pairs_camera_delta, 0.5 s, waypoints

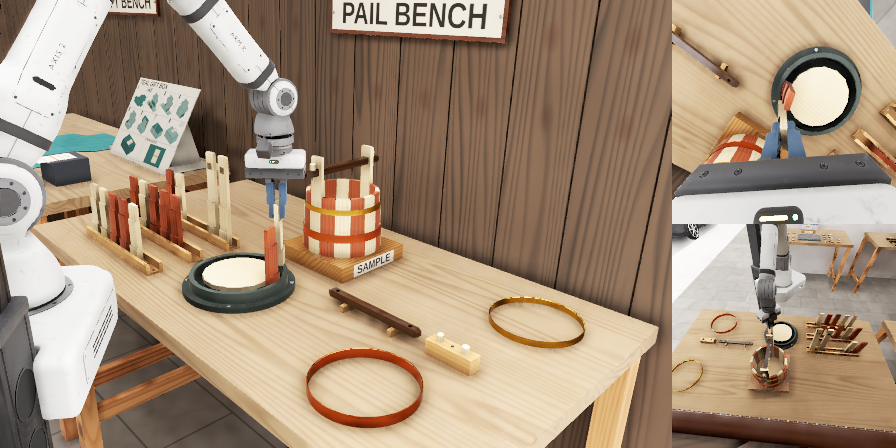R -116 -25 1167, 0 94 35, -100 -2 3, 9. Base. Camera 547, 1 -94 -35

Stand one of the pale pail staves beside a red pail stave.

position x=-4 y=+25 z=+4 rotation rx=+0.3 ry=-0.1 rz=+0.4 grip=-9 | base forward=+0 left=+0 turn_left=+0.0
